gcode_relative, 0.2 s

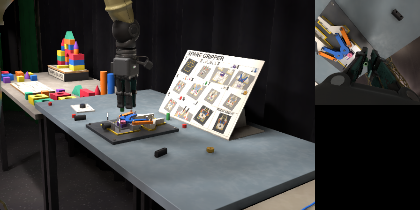R 526 -223 132, 0 -1 -100, -89 -46 0, 12. Base. Camera -122 -1125 408, 63 73 -25, 76 -65 2

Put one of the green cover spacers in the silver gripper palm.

G91 G1 X6.2 Y21.6 Z-13.4 A-0.2 B-0.1 C-3.1 S0.4
